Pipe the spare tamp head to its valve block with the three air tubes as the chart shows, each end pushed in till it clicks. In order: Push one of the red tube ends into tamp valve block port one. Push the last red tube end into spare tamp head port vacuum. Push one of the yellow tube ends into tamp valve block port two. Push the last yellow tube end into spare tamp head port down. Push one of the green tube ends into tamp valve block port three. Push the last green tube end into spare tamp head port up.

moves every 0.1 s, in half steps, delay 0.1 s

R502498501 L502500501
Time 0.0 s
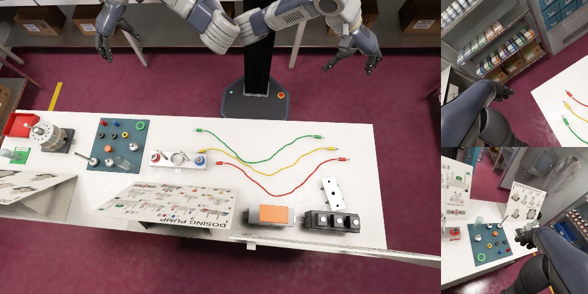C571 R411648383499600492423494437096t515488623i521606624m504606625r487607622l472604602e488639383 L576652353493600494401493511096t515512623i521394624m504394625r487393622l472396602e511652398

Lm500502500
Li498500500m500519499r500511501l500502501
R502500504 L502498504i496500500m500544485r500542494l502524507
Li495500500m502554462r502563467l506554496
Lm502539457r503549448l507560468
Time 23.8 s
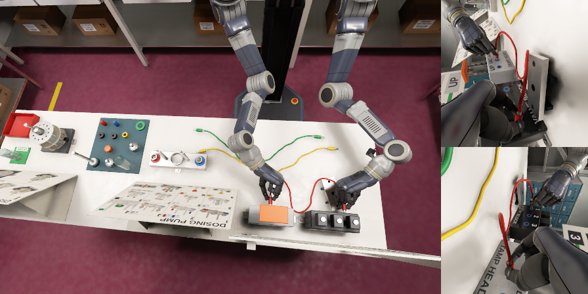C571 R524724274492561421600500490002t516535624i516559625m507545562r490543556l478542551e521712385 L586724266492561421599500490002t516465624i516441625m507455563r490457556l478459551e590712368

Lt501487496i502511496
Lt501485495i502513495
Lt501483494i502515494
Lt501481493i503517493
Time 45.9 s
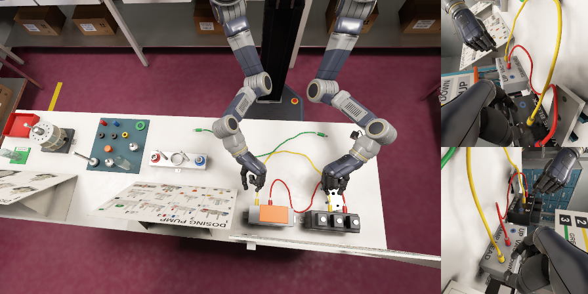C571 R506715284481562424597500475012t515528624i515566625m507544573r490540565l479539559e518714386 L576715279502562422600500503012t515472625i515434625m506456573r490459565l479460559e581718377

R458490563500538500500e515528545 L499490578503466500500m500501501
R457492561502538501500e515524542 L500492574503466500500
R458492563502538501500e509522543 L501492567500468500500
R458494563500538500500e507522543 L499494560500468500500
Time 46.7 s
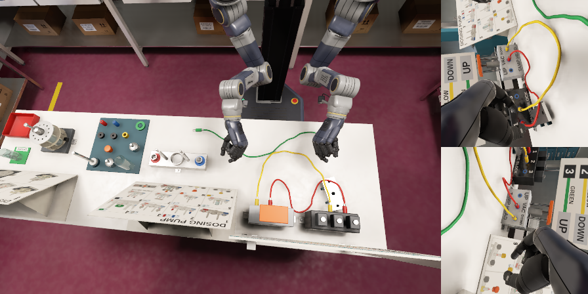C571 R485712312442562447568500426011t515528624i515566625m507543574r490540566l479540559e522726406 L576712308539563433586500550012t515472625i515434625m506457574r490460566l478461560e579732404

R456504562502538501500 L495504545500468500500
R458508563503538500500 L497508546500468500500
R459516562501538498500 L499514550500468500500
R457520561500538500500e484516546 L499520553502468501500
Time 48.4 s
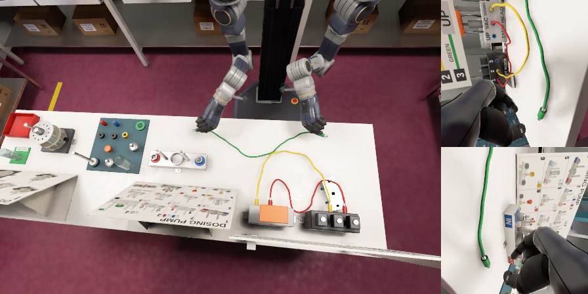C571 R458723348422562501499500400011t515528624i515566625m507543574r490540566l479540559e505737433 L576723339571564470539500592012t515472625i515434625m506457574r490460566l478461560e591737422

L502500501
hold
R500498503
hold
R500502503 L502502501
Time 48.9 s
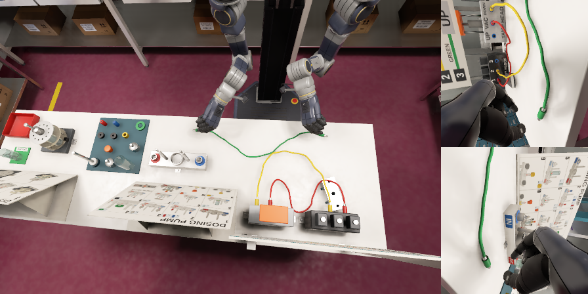C571 R458723348422562501499500400011t515528624i515566625m507543574r490540566l479540559e504737433 L576723339571564470539500592012t515472625i515434625m506457574r490460566l478461560e591737422

R498514503 L503514500
R495528503 L506530499500498500500
R492536504 L507538498
R493540505500500497500 L507540498498498499500
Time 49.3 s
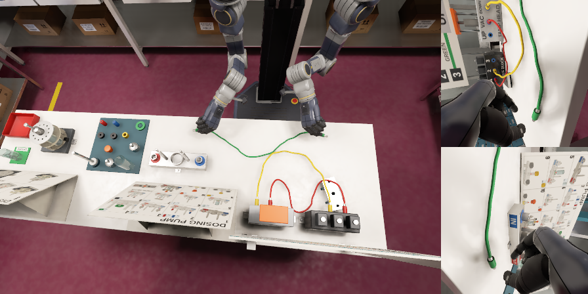C571 R457728349422562501499500400011t515528624i515566625m507543574r490540566l479540559e499737436 L577728339571564470538500592012t515472625i515434625m506457574r490460566l478461560e593737423

R496536505 L504536501
R499530502 L503530502
R500524500e463494512 L502524501
R502518501e470494509 L500518500
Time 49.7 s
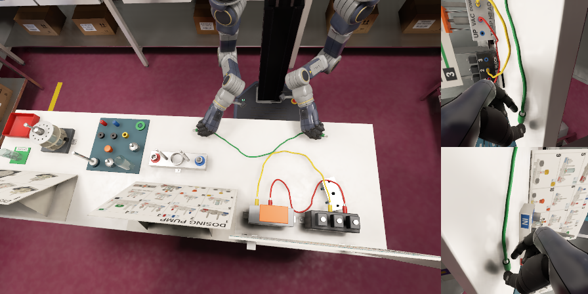C571 R456735349422563501499500400011t515528624i515566625m507543574r490540566l479540559e487737442 L578735338572563471538500593012t515472625i515434625m506457574r490460566l478461560e599737426

Re486498504 L500510503
R500502503
L500502503502500501500
Rt501504500i500496500 Lt502495500i501504500
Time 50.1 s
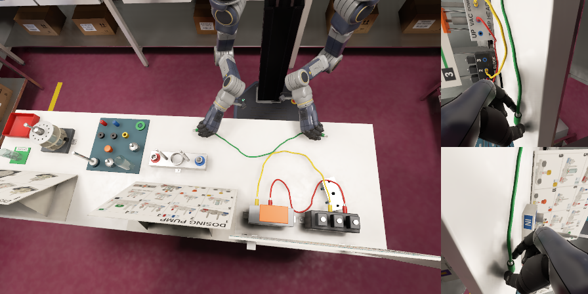C571 R457737349422563501499500400011t514528624i515566625m507543574r490540566l479540559e483736443 L578737338572563470538501593011t514471625i515433625m506457574r490460566l478461560e600737427

Rt501505500 L500504500t502494500
Rt501505500i501495500 Li501505500
Rt501505500i501494500 Lt501494500i501506500
Rt501505500i501493500 Lt501494500i501506500
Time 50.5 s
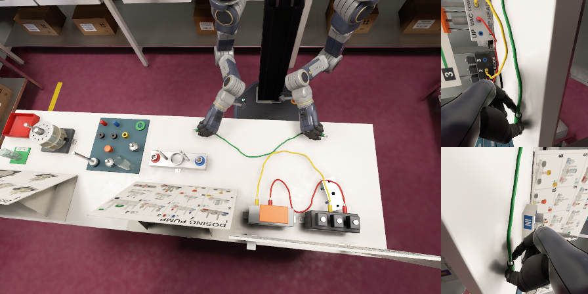C571 R457737349422563500499500400006t514532624i515565626m507543574r490540566l479540559e483736443 L578737338572563470538501593006t514467625i515435626m506457574r490460566l478461560e600737427

Rt501505500i501492500 Lt501494500i501508500
Rt500505500i501491499 Lt501494499i501509499
Rt500502499i501493498 Lt501496499i501507498
Rt501507497i502489496m500500499r500500499l500500499 Lt501492497i502511496m500500499r500500499l501499499
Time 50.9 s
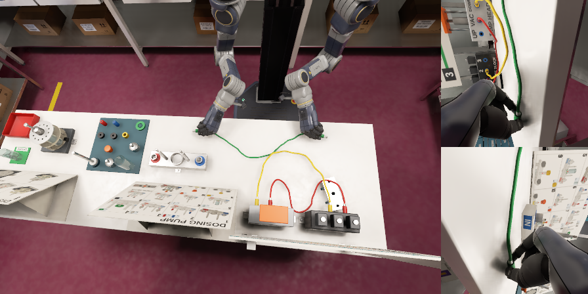C571 R457737349422563500499499400001t514536625i515562627m507543574r490540566l479540559e483736443 L578737338571563470538501593001t514462625i515437627m506457574r490460566l478461560e600737427

Rt502511496i503485495m500500497r500500497l500500497 Lt502488496i503515495m500500497r500500497l501500497
Rt502512496i503485495 Lt502488496i503516495l501500497
Rm500500497r500500497l501500498 Lm500500497r500500497l501500497
Rm500500497r500500497l501501498 Lm500500497r500500497l501500497
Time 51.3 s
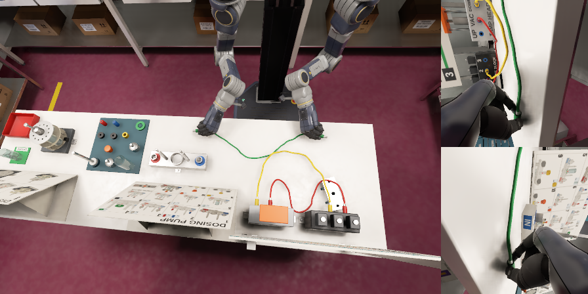C571 R456737349422563500499499400000t515537624i516561626m507543571r490540563l479540556e483736443 L578737338572563470538501593000t515461624i515437626m507457572r490460563l479461557e600737427

Rm500500497l501501498 Lm500500497r500500497
Rm500500497r500500497l500500498 Lm500500497r500500497l500500498
R500500503t501513495i502483494m500500497l500500498 L502502504t502486495i503518494m500500497r500499497l500499498
R500480503t502518493i504478491m500500497r500501497l500500498 L502482504t502481492i504523491m500500497
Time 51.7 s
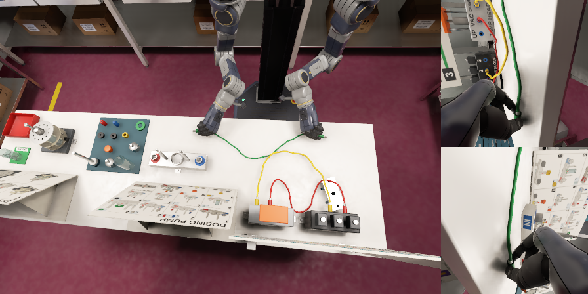C571 R456737349422563500499499400000t515537624i516561626m507544567r490540560l479540554e483736443 L578737338572563470538501593000t515461624i515437626m507456568r490460560l479461554e600737427

R502456501502498501500t502519493i504478491m500500497l500501498 L503458502i504524491m500500497r500499498l500499499
R511438493500488500500t501514495i502484494r500501498 L502438491500510500500t502483494i504520493m500500497l500499499
R520432485500478500500t501509498i500490497m500501498r500501498l500501499 L498434480500520500500t501489496i502514496m500499498r500499498l500499499
R524440479500470500500t502510497i502489497l500501499 L497444475500526500500t501490497i502512497m500499498l500499499
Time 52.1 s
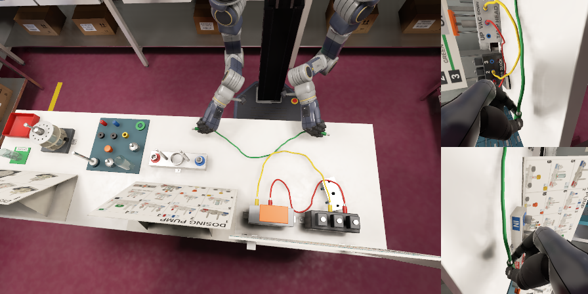C571 R458727347423563496505500400000t515536624i516559626m507544564r490541557l479541552e495737438 L578727337570563467543500590000t515462624i516439626m507456564r490459557l479459552e595737424

R525454474499466502500t502513496i502487496r499501499 L496458469500528500500t501488496i501514496r499499499
R527462473499464502500t502515495i502484495r499502499 L495466468500530500500t502486495i503516495r499499499
R528466471500464500500t503517494i503482493 L495468468500532500500t502483494i503518494e474496487
R528466471500464500500t503519493i504481492r500501500 L496470469500532500500t502482493i503519493e473496486
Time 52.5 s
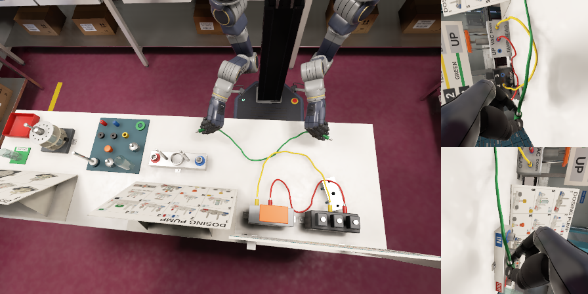C571 R464717340426563476531500405001t515536624i515559626m507545563r490543556l478542551e510735429 L576718329561564453561499579000t514462625i516439626m507455562r490458556l478459551e589737421

R528468471499464502500t503521492i504479492 L495472471499532502500t503480492i503521492r500499500e473494479
R532472469499464502500 L497474472497532500500t503479491i504522491
R538476468500464500500 L495478473498532499500
R543480468500464500500i501479491 L496484476500530500500t503480492
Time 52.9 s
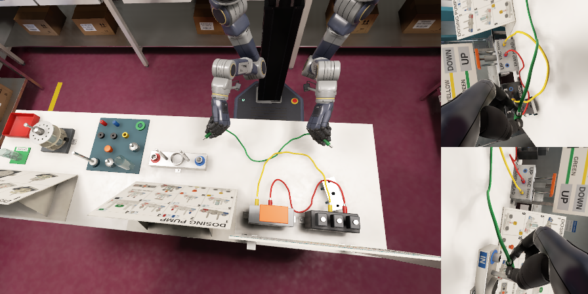C571 R471710333435563457555500417000t514537624i519559626m507545563r490543556l478542551e517732418 L575712321548563439579500562000t514462624i517439626m507455562r490457556l478458551e583735416

R547486466500464500500 L496488479500530500500
R552492462498464499500e513484467 L496492482500532500500
R557496460498464499500t506520492 L495496483499532502500
R559498460500464500500 L495498483499532502500
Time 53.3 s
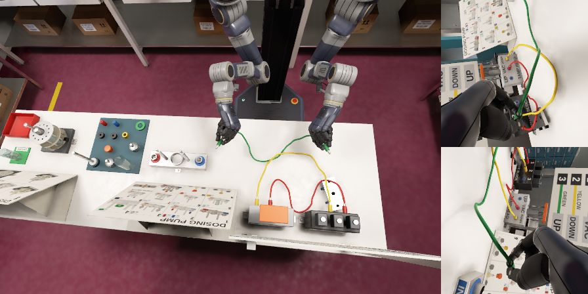C571 R483708324449563441576500435000t513537624i519559626m507545563r490543556l478542551e520728410 L573710316532563430591500541000t514462624i518439626m507455562r490457556l478458551e580734409

R559498460500464500500 L495500483500532500500
R562500457500464500500t508520492 L494500482500530500500t504485495i501516494
R564502454498464499500e511480470 L493502479500530500500t504483494i501518493
R568508449498468499500e514480473 L492506468502530501500t504485495i501516494
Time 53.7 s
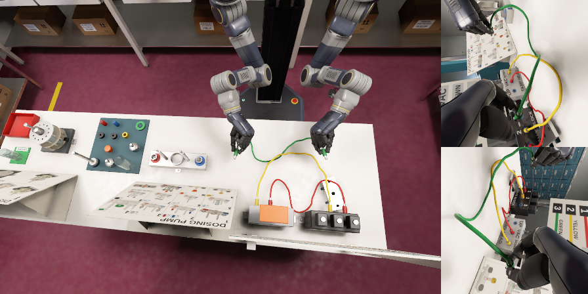C571 R497708314467563429591500458000t514537624i519559626m507545563r490543556l478542551e521725403 L571710311515563424598500519000t515462624i517439626m507455562r490457556l478458551e580732403

R573514446501470498500e511482476 L492512458500526503500t503486495i501514495
R574520441500476500500e509484479 L488516450499520502500t503488496i501511496
R574522441498482499500t509520492e510484485 L486520443500516500500t503486495i502513495
R574526441498486499500e511484486 L484524436500512500500t502488496i502512496
